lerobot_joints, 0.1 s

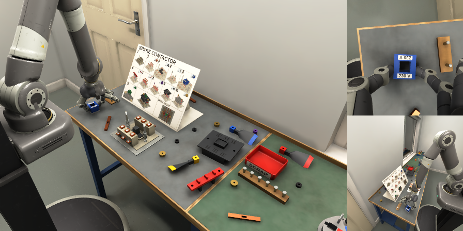R joints -14 29 6 140 88 16 -65, 401 208 35, 9 34 -94, 98 -19 2, 40, tips 0 -34 176, 30 115 165, 0 30 178, -30 119 162. Torso joints 717. Base. Camera -163 -877 831, 58 55 -60, 68 -74 -1
{"j1.pos": -14.2, "j2.pos": 29.0, "j3.pos": 5.9, "j4.pos": 140.0, "j5.pos": 87.9, "j6.pos": 16.3, "j7.pos": -64.7, "grip.pos": 26, "thumb_x.pos": 0.0, "thumb_y.pos": -33.8, "thumb_z.pos": 175.7, "index_x.pos": 30.3, "index_y.pos": 114.9, "index_z.pos": 165.3, "middle_x.pos": 0.0, "middle_y.pos": 29.6, "middle_z.pos": 177.9, "ring_x.pos": -30.3, "ring_y.pos": 119.3, "ring_z.pos": 161.6, "t1.pos": 717.1, "forward.pos": 0.0, "left.pos": 0.0, "turn_left.pos": 0.0}

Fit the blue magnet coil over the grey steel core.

{"j1.pos": -14.9, "j2.pos": 26.2, "j3.pos": 5.2, "j4.pos": 140.4, "j5.pos": 79.6, "j6.pos": 17.0, "j7.pos": -56.2, "grip.pos": 16, "thumb_x.pos": 0.0, "thumb_y.pos": -15.9, "thumb_z.pos": 169.9, "index_x.pos": 30.3, "index_y.pos": 110.5, "index_z.pos": 168.7, "middle_x.pos": 0.0, "middle_y.pos": 3.3, "middle_z.pos": 168.1, "ring_x.pos": -30.3, "ring_y.pos": 111.2, "ring_z.pos": 167.5, "t1.pos": 717.3, "forward.pos": 0.0, "left.pos": 0.0, "turn_left.pos": 0.0}
